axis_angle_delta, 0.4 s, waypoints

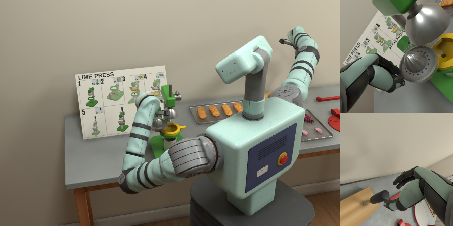R 391 -812 220, 0 0 -100, 8 -100 0, 40, tips 13 13 104, 18 66 105, 3 65 105. L 483 84 166, 7 1 -100, -90 44 -6, 8, tips 14 -30 104, 18 -50 105, 3 -51 104. Base. Camera -635 851 1103, 66 -52 -54, -62 -78 0

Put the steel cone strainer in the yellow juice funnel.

right position: 0.0 0.0 0.0; gripper: 4.0; thumb: 0.0 0.0 0.0; middle: 0.0 0.1 0.0
left position: -1.6 -3.6 -0.5; rotation: -0.81 0.44 -0.39 0.3; gripper: 0.0; thumb: 0.4 -3.1 -1.7; index: -0.2 2.2 -1.1; middle: 0.1 1.0 -0.4
base: 0.0 0.0 0.0
